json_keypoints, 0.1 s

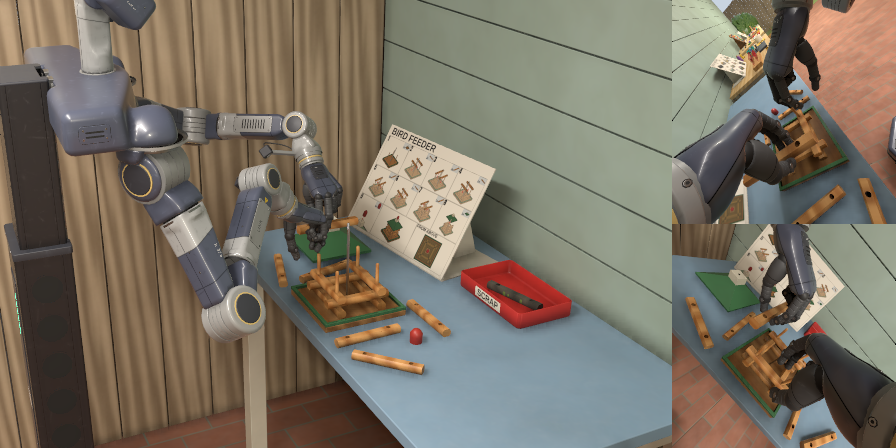R 431 -84 164, 9 1 -100, 94 34 9, 37, tips 15 21 125, 23 72 125, 6 73 126, -10 41 65, -21 40 59. L 504 16 171, 1 -10 -100, -6 99 -10, 17, tips 16 -29 124, 24 -61 125, 7 -60 126, -10 -43 56, -22 -42 51. Base. Camera -254 -1771 1021, 38 84 -40, 91 -41 1
{"right": {"points": [419.8, -84.8, 283.1, 404.1, -93.6, 161.1, 457.4, -74.5, 166.1], "thumb": [15.3, 20.6, 124.8], "index": [23.4, 72.3, 125.3], "middle": [6.0, 72.6, 125.5], "ring": [-10.1, 40.9, 65.1], "little": [-21.2, 39.6, 58.8]}, "left": {"points": [503.3, 27.4, 290.5, 503.0, 33.9, 169.3, 505.1, -2.4, 172.8], "thumb": [15.6, -28.9, 123.8], "index": [23.9, -60.5, 125.3], "middle": [6.6, -60.5, 125.8], "ring": [-9.8, -42.7, 56.1], "little": [-21.8, -41.9, 50.8]}, "base": [0.0, 0.0, 0.000]}

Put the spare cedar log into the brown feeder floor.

{"right": {"points": [403.0, -110.1, 282.7, 388.7, -121.4, 160.7, 438.5, -93.6, 165.7], "thumb": [15.4, 20.7, 124.8], "index": [23.4, 72.4, 125.2], "middle": [6.0, 73.4, 125.5], "ring": [-10.1, 39.9, 66.1], "little": [-20.7, 39.6, 59.0]}, "left": {"points": [506.8, 7.7, 290.9, 506.8, 7.0, 170.4, 507.7, -14.9, 172.5], "thumb": [17.7, -49.0, 116.9], "index": [22.0, -49.7, 121.4], "middle": [5.8, -50.7, 121.7], "ring": [-9.9, -42.9, 56.1], "little": [-21.1, -41.1, 51.4]}, "base": [-0.1, 0.1, 0.000]}
